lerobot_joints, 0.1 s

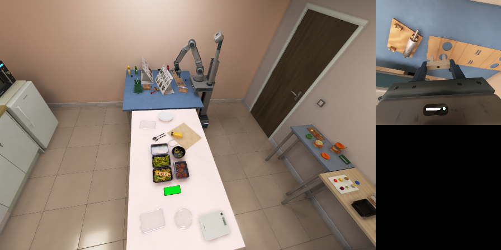R joints 17 22 3 133 -16 41 -24, 350 -114 170, -27 -10 -96, 39 -92 -1, 56. Torso joints 593. Base. Camera 876 2085 1430, -25 -65 -72, -97 22 13
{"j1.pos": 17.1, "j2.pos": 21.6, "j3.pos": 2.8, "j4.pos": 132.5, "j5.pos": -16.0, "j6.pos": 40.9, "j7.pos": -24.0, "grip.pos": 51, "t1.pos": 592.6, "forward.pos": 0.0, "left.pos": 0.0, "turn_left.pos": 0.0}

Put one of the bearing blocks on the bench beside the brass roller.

{"j1.pos": 18.0, "j2.pos": 17.7, "j3.pos": 5.6, "j4.pos": 126.6, "j5.pos": -15.0, "j6.pos": 48.8, "j7.pos": -32.4, "grip.pos": 41, "t1.pos": 592.6, "forward.pos": -0.2, "left.pos": 0.0, "turn_left.pos": 0.0}
